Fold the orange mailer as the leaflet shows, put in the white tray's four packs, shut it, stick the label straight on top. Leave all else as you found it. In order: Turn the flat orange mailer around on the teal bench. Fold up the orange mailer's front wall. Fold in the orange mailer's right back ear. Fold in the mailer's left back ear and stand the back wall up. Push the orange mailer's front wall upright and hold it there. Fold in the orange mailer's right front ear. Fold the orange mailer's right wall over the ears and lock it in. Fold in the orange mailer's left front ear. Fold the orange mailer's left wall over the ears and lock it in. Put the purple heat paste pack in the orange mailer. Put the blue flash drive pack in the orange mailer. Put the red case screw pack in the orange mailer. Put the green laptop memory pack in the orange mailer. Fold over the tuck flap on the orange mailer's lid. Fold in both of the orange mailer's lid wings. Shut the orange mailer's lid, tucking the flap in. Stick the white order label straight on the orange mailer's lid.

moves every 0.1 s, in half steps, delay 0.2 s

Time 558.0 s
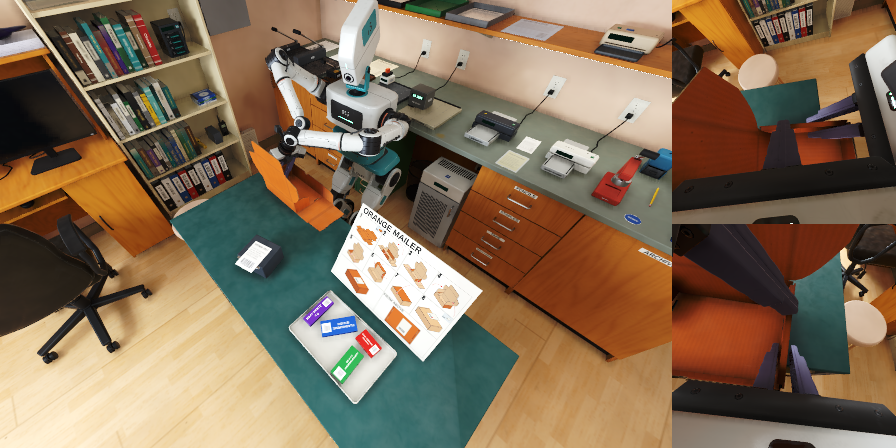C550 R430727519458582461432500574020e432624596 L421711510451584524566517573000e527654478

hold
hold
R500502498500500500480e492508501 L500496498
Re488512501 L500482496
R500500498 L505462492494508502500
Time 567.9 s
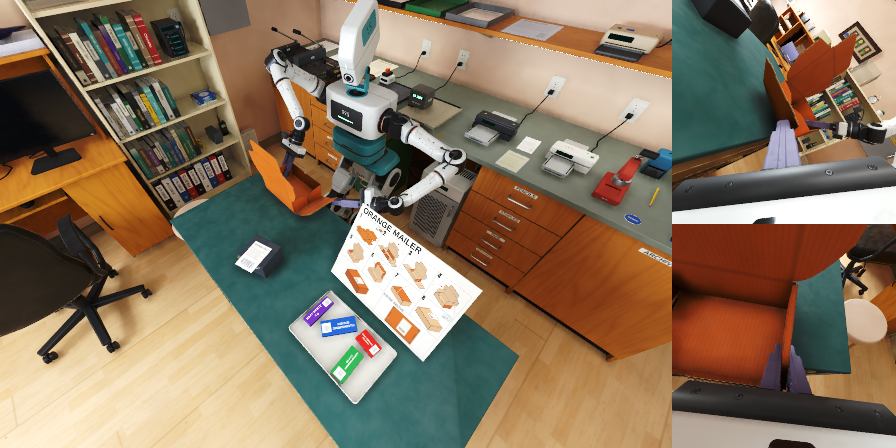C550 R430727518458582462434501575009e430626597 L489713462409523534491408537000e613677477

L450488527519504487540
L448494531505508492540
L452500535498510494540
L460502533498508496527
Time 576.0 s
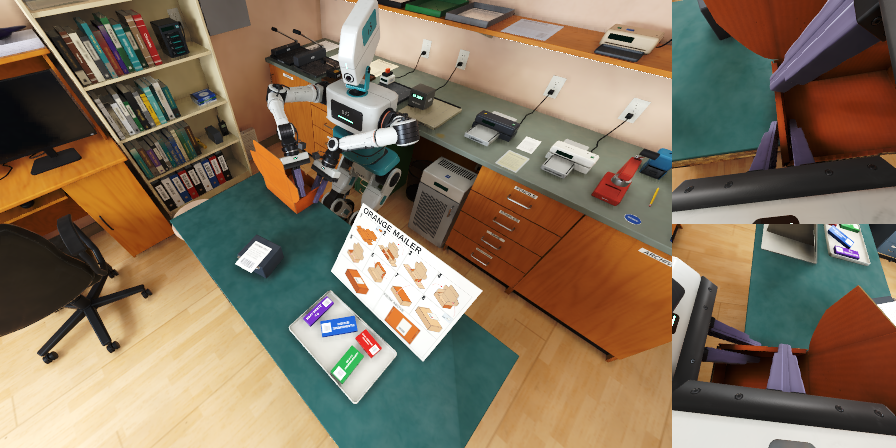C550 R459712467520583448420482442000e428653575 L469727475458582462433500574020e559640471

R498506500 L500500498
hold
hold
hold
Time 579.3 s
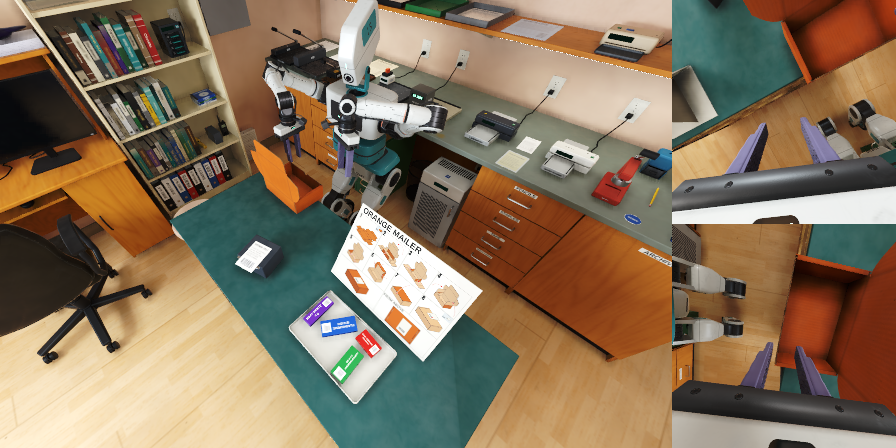C550 R448699518500600499430499429040e426635591 L508686478499599487464511593059e582631478

hold
hold
hold
R500498500 L500498500e502492504
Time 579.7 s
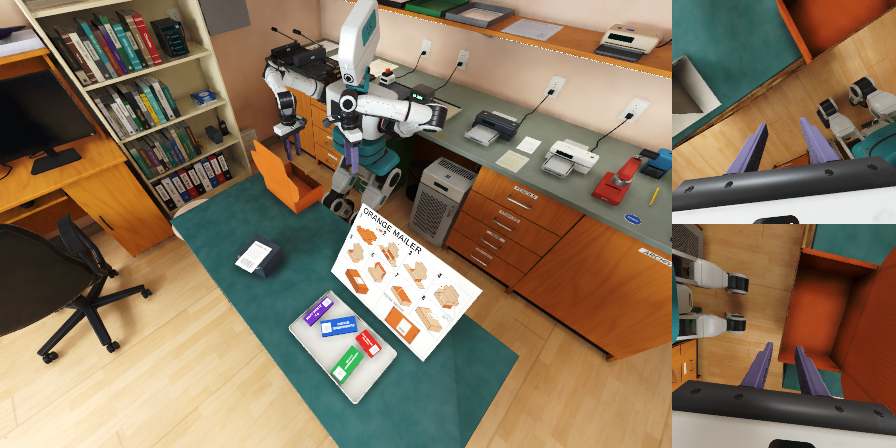C550 R448699519500600500430500429040e426635591 L512683478507599490468512594059e581630478

R500488500e502482500 L500488500e502482504
R500474500e502470500 L500474500e500472502
R500460500e502462500 L500462500e500464500
R500452500e502458500 L500452500e500458502
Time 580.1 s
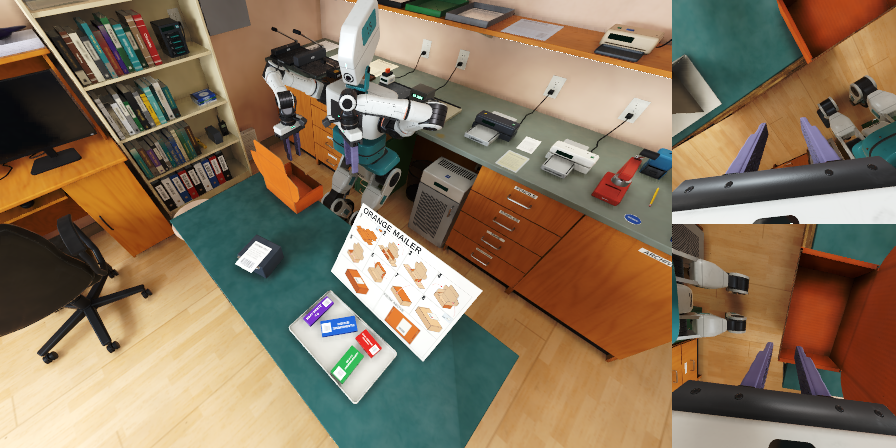C550 R448696519500600500430500429040e427631591 L512680478507599490468512594059e581626479

R500452500e502456500 L500450500e500458502
R502458500e500460500 L500456500e500460500
R500460500e500460500 L500462500e500460500
R500460500e500460500 L500462500e500460500
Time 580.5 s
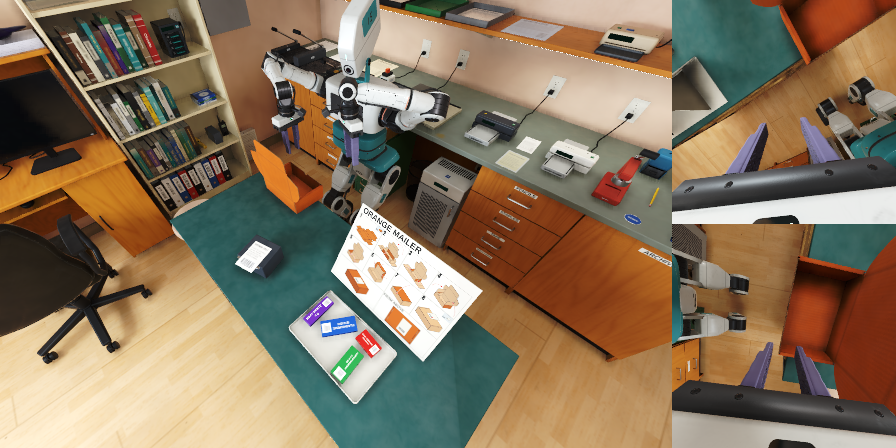C550 R448687519500600500430500429040e427622591 L512671478507599489468512594059e581617479

R500460500e500460500 L500460500e500460500
R500462500e500460500 L500460500e500460500
R500462500e500460500 L500462500e500460500
R500460500e500460500 L500462500e500460500
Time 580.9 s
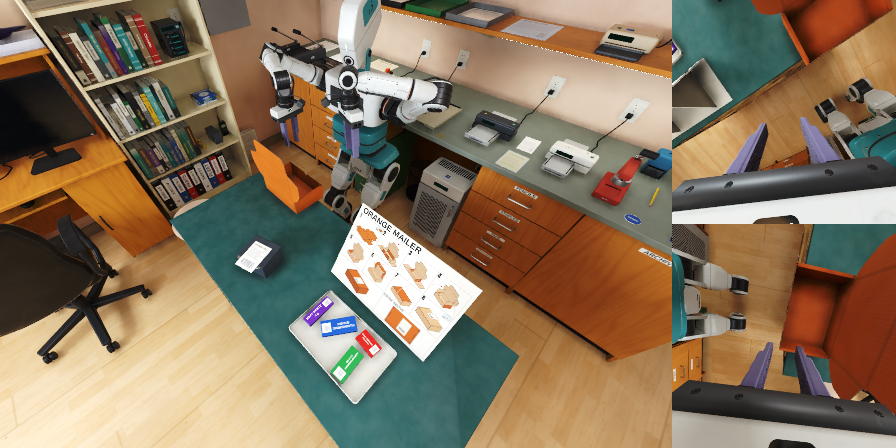C550 R448678519500600500430500429040e427613591 L512662478507599489468512594059e581609479

R500460500e500460500 L500460500e500460500
R500462500e500462500 L500462500e500460500
R500464500e500462500 L500462500e500462498
R500470500e498464500 L500468500e500464498
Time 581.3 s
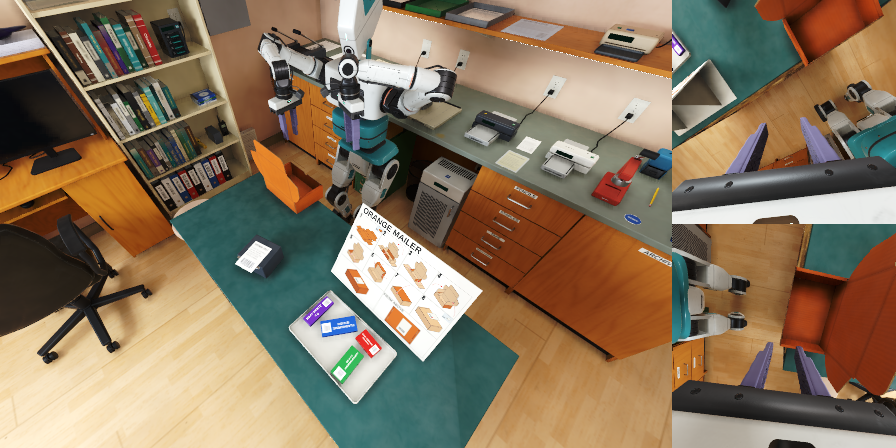C550 R448669519500600500430500429040e427605591 L512654478507599489468512594059e581600479

R500480500e496472500 L500482500e502472496
hold
hold
hold
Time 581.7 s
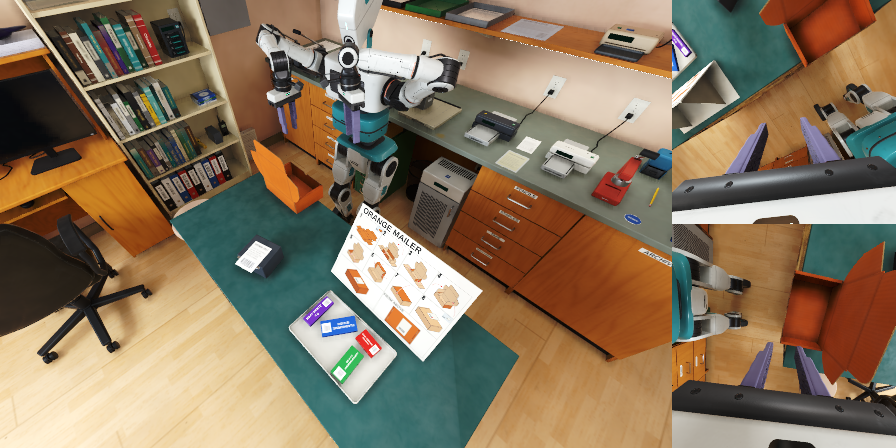C550 R448664519500600500430500429040e427599591 L512648478507599489468512594059e581594479

hold
hold
L500498500 B501500499
B501500495
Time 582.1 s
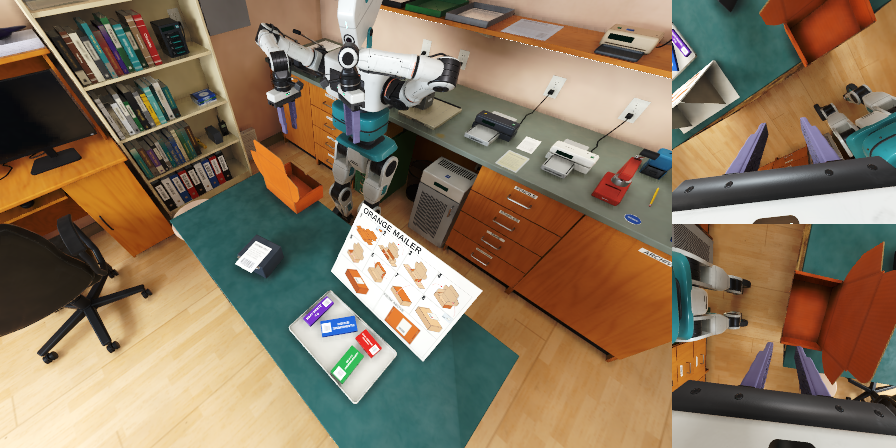C550 R448664519500600500430500429040e427599591 L512648478507599490468512594059e582594479

B502500489
B503500482
B504500475
R498500500 L498500500 B505500468
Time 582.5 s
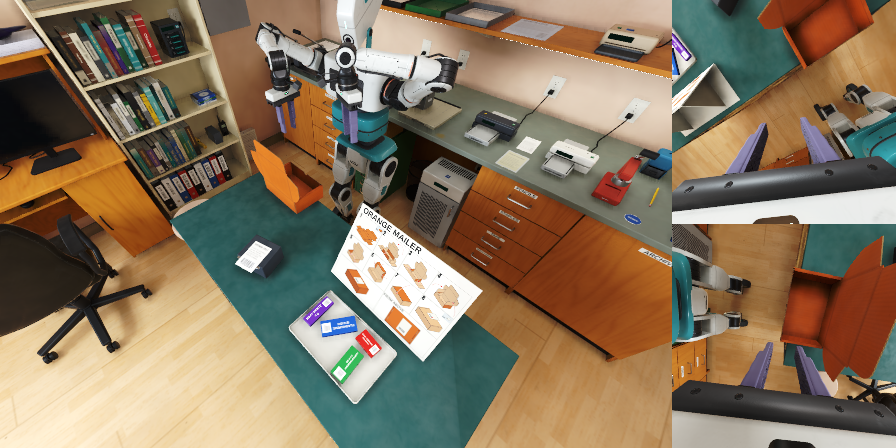C550 R445664521500600500427500431040e426599593 L508648478506599489471512595059e577594477

R498500502 B506500462
L498500500 B507500456
L498500500 B508499451
B509499445
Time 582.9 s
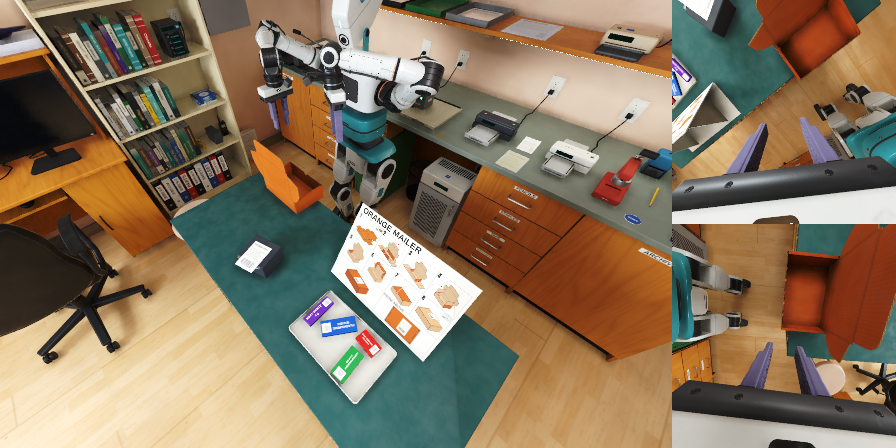C550 R436664530500600500420500440040e425599604 L494648480505599489482512598059e562594471

B510499440
R500500502500502500500 B511500435
B511500431
L498500502 B512499428
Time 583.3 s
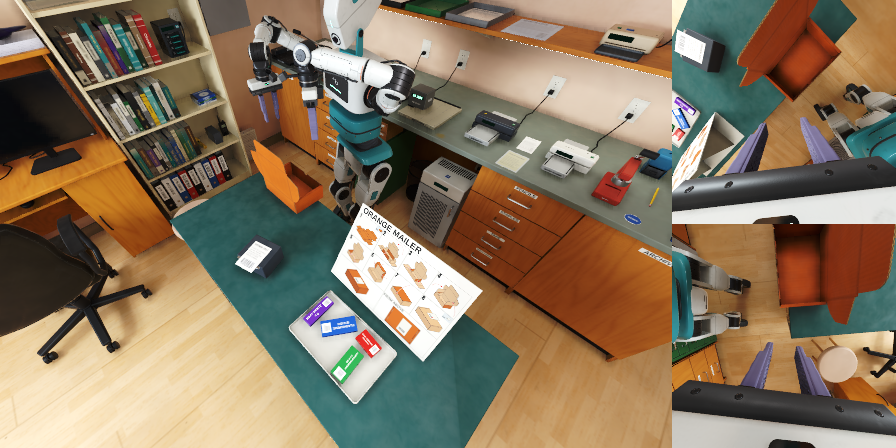C550 R423664546500600500410500456040e426599621 L471648486503599488500512599059e537594465

B512499425
B513499422
B513499419
R500500500 B514499417
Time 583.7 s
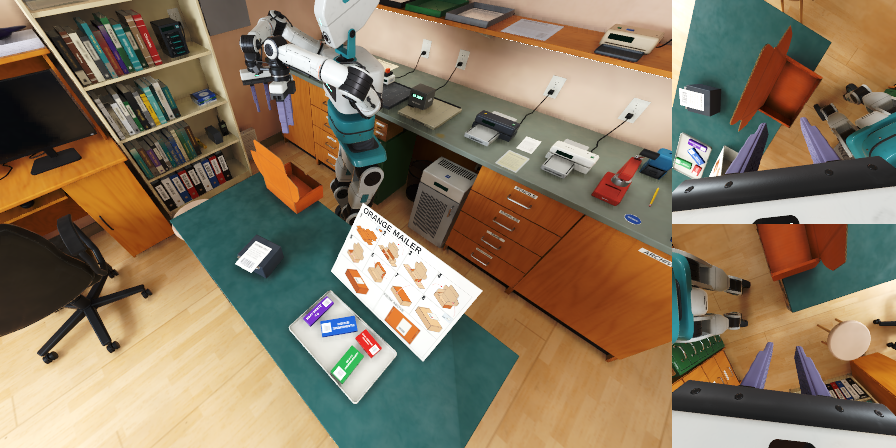C550 R411664569500600500403500477040e431599642 L444648500501599487522512597059e504594465

B514499416
B514499416
B513499416
B513499416
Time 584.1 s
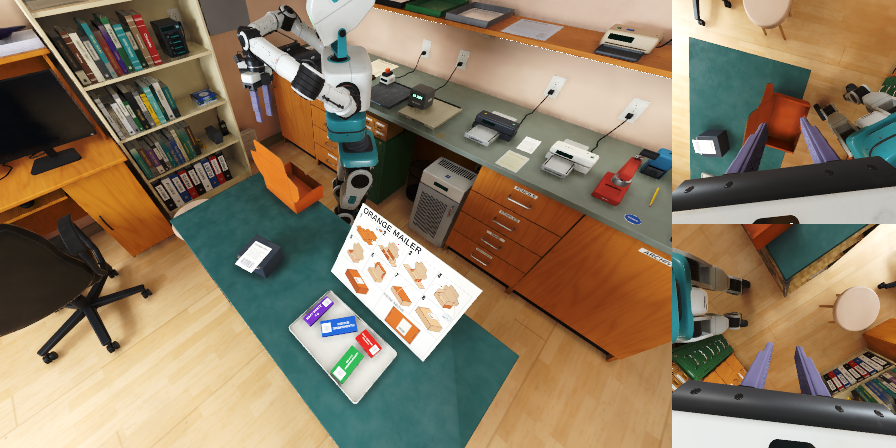C550 R405664597500600500400500503040e442599662 L419648522497599488546512588059e468594473

B513499417
B513499419
B513499421
B513499424
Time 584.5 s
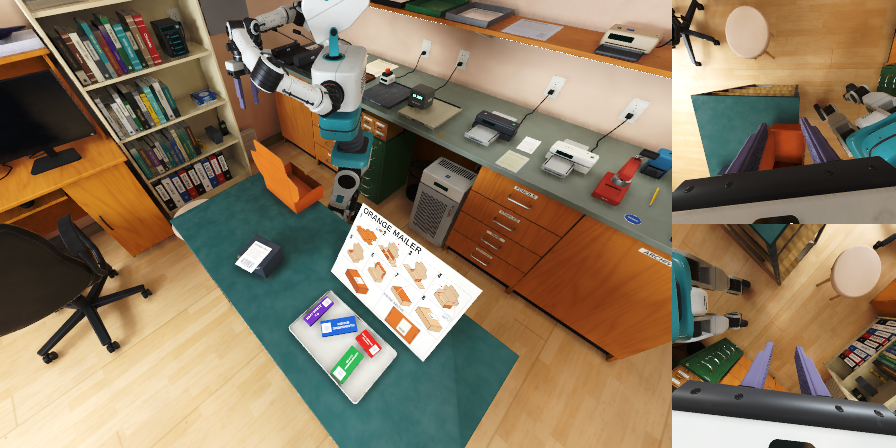C550 R406664629500600500405500530040e459599680 L399648553494599489569512572059e436594490

B512499427
B511499431
B511499435
B510500439
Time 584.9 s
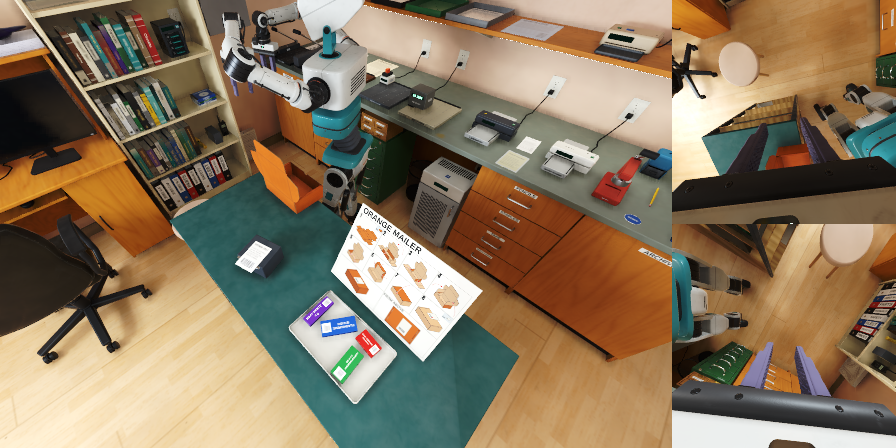C550 R413664650500600500412500548040e476599691 L391648577492599490581512557059e411594511

L500500498 B509500444
B508500449
B507500455
B506500461
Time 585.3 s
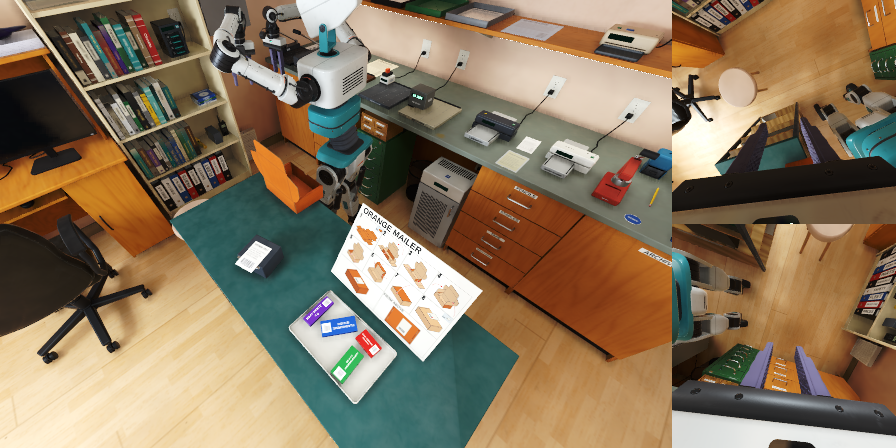C550 R421664668500600500422500563040e491599697 L388648599490599492590512542059e396594531

R498500498 B505499467
B505499474
B504500480
L498500498 B502501487
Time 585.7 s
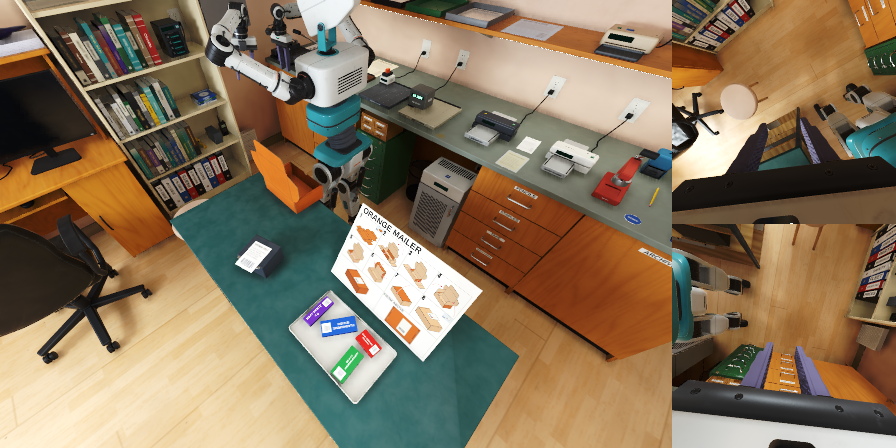C550 R428664677500600500429500570040e500599699 L388648613490599493594512533059e389594544

L498500496 B500500494
R500498498 B497500499
R500498500500498500500 B492500500
B484500499
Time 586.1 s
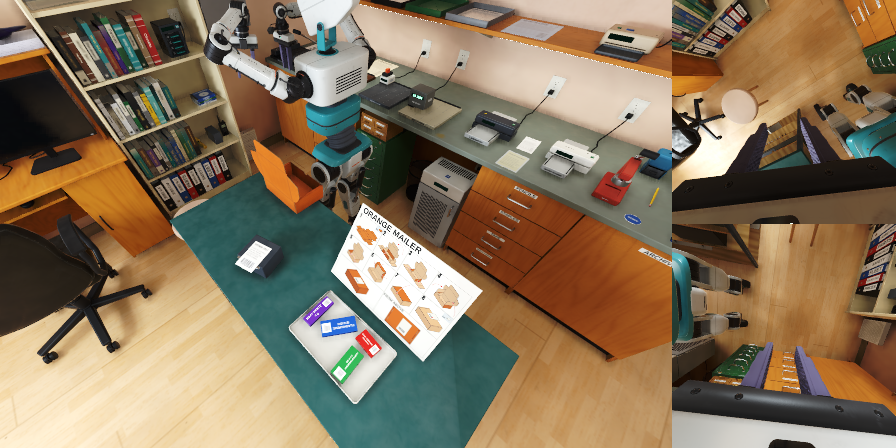C550 R430664679500600500431500572040e502599699 L388648615489599493594512530059e388594546

B475500498
B466500497
B459500497
B453500497
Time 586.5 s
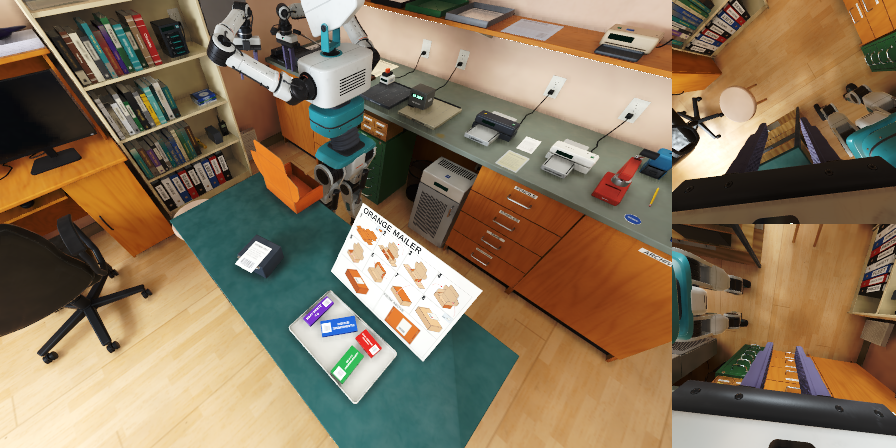C550 R437664672500600500430500572040e510599692 L395648609490599493595512530059e395594539

B448500497
B443500496
B438500495
B435501495
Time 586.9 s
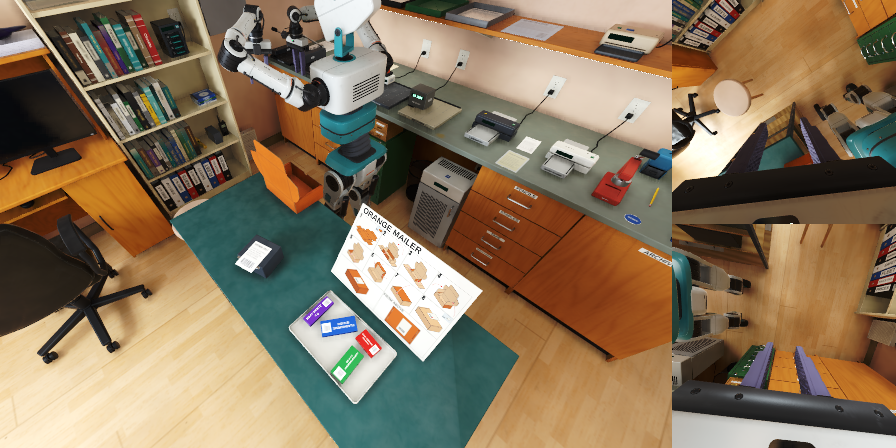C550 R454664657500600500431500573040e526599676 L411648594489599493595512529059e410594524

B432501496
B430500496
B429500495
B430500495
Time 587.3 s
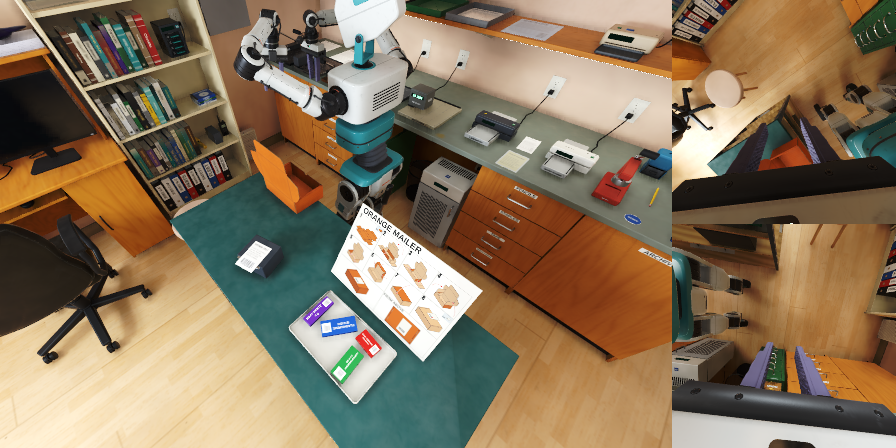C550 R475664636500600500432500573040e548599654 L431648573489599494595512528059e429594504

B431500495
B433500495
B436501496
B439501496
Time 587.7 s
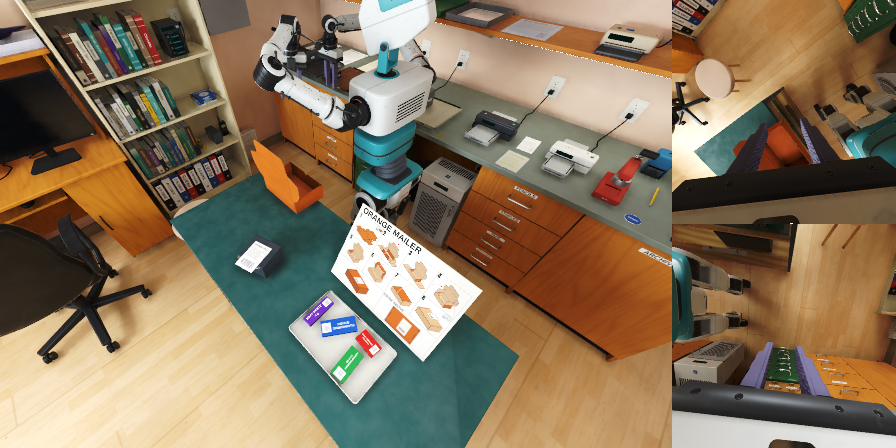C550 R497664614500600500433500575040e570599631 L452648553489599494596512526059e449594484

B444500496
B450500496
R500502502 B456500497
B462500498
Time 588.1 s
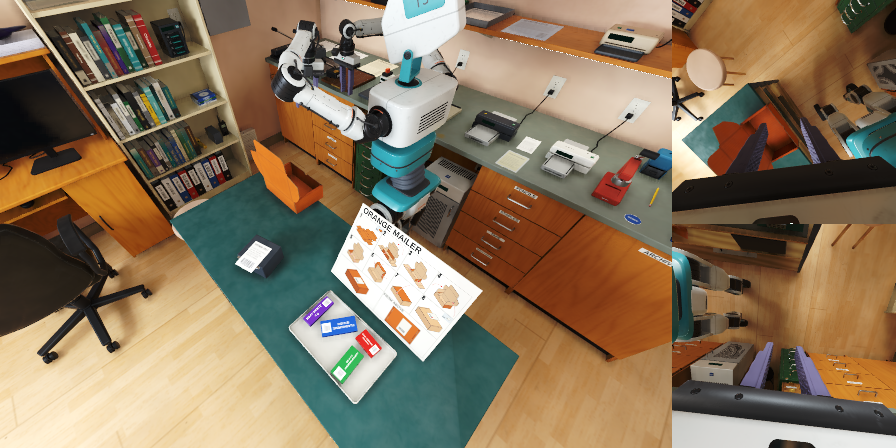C550 R516664595500600500434500575040e588599613 L471648533489599494596512525059e465594466

B470500498
B478500498
B485500499
hold
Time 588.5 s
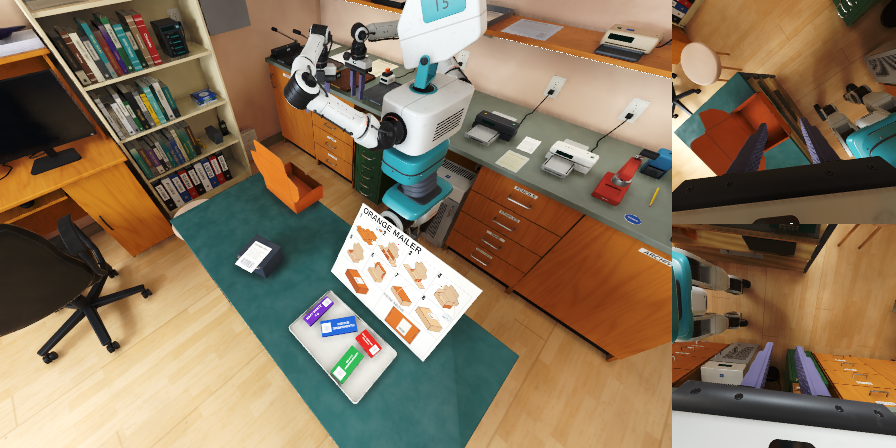C550 R524664586500600500435500576040e598599602 L478648525489599494596512525059e474594457

B500500504
B504500513
B506500524
R498500498 B509500535
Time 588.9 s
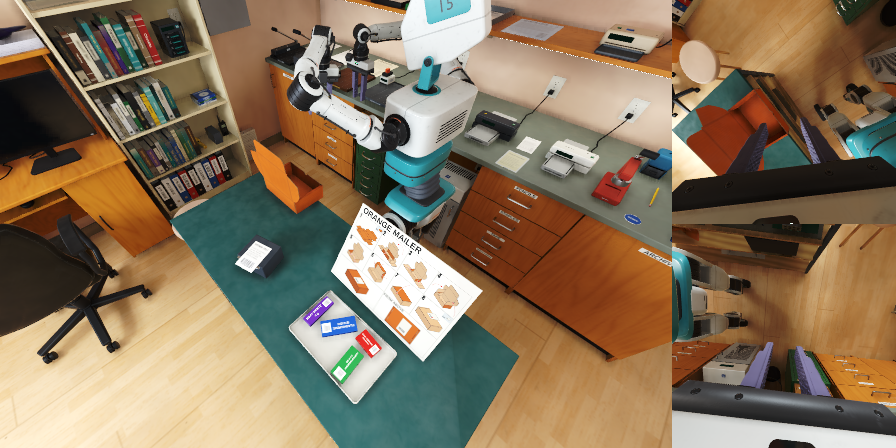C550 R522664585500600500433500574040e597599602 L478648522489599494596512527059e475594454

B512501544
L498500498 B514501553
R498500500 B516501560
B518501567
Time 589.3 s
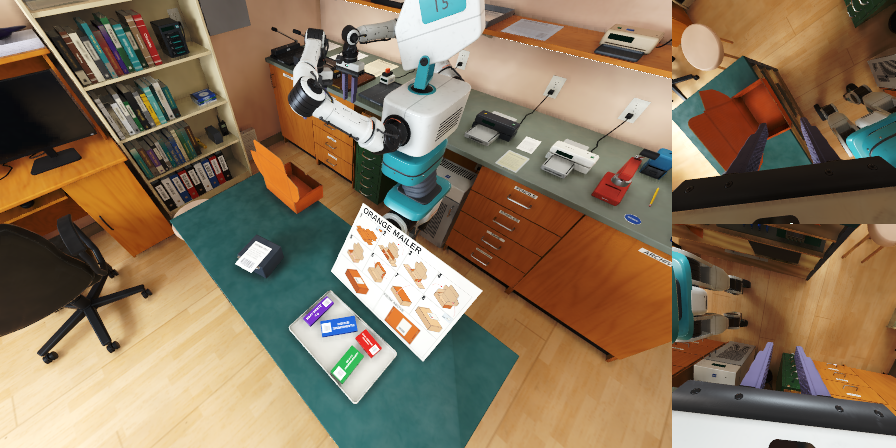C550 R508664579500600500424500566040e579599605 L472648512490599492592512538059e477594443

R500500498 B519501572
R498500498 B520501576
B521502579
B521502580
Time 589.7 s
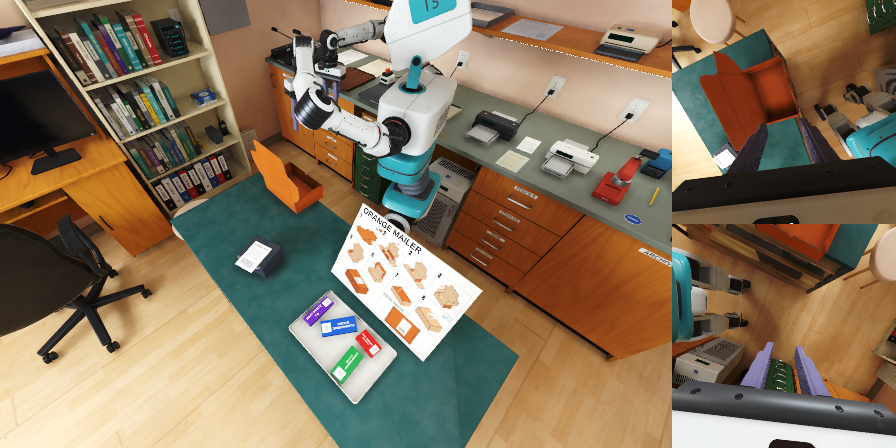C550 R486664565500600500412500548040e549599605 L465648491492599491581512557059e485594425

B521502578
B521501576
B520501572
B518501567
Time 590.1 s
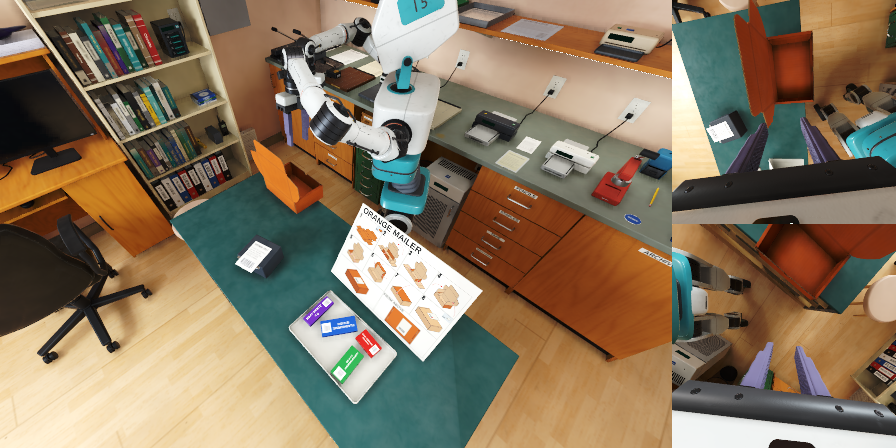C550 R465664544500600500403500526040e517599598 L462648468494599489566512575059e497594408

B516501560
B514501553
R500500502 B511501544
B509500534
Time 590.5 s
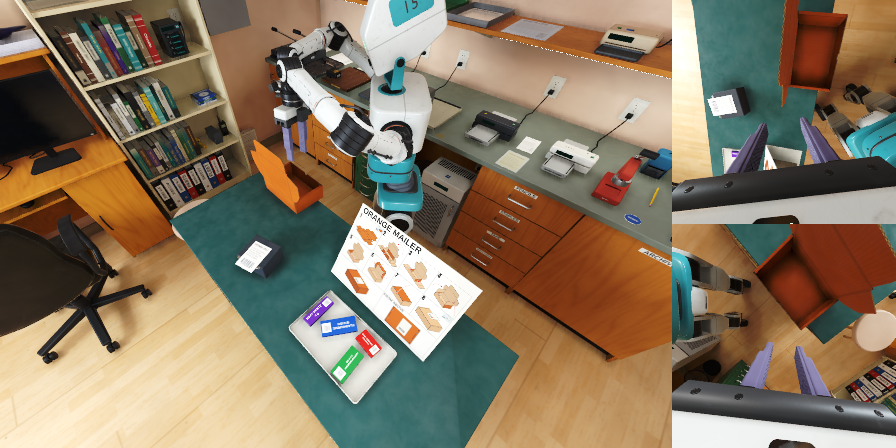C550 R453664524500600500400500507040e493599587 L464648449496599488550512585059e509594397

R502500502 L500500502 B506500524
B504500513
R500500502
hold
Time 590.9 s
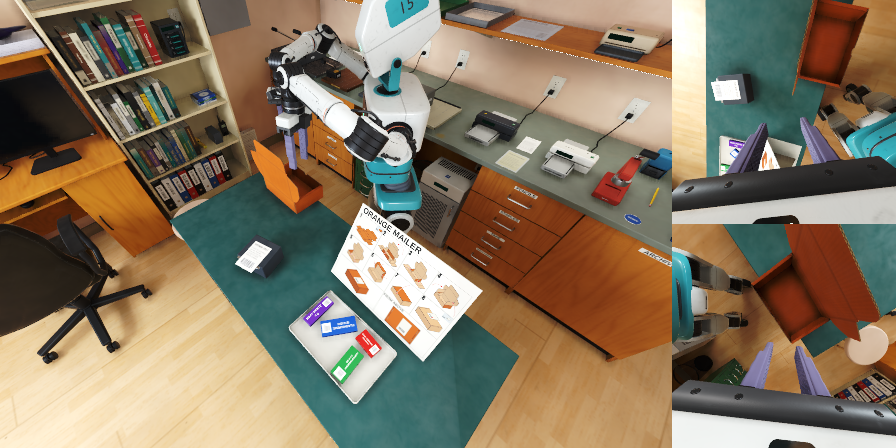C550 R449664516500600500400500499040e484599582 L465648442497599488544512589059e515594393

R500500502
hold
hold
R501502516 L503516480498502498500
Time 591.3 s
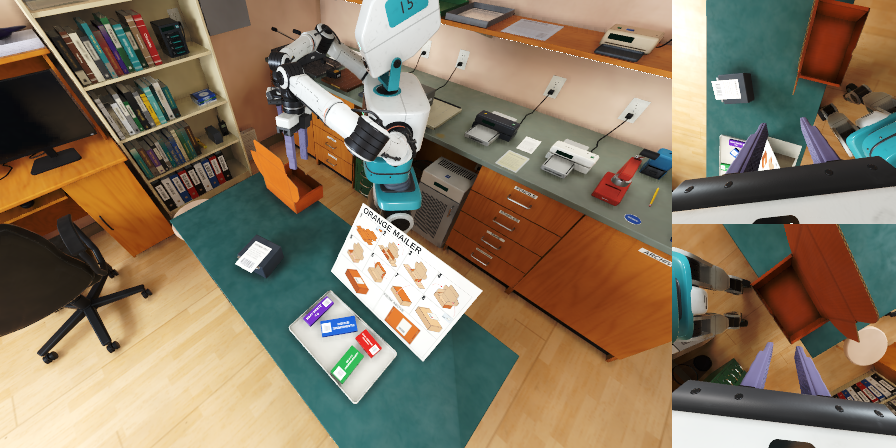C550 R449664516500600500400500499040e484599582 L465648442497599488544512589059e515594394

R502502536 L505534456498504494500
R502504556 L509552428497506490500
R503506572 L512564411495508488512
R503506578 L512572403495508488500e527554454
